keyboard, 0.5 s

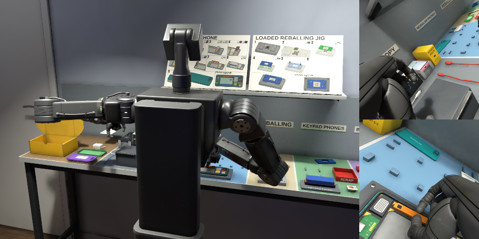R 138 646 1477, -21 98 7, 31 0 95, 0, tips 14 29 91, 15 46 92, 6 38 53, -8 36 47, -18 35 43. L -305 495 1531, 33 94 6, -71 29 -65, 39, tips 12 -4 96, 12 -74 97, 5 -36 62, -8 -33 55, -18 -33 49. Base. Camera 667, 0 26 96, 100 0 0

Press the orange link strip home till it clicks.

R> z5 thumb 0 -2 0 index -1 5 0 middle 0 0 5 ring 0 -1 3 little 0 -1 3
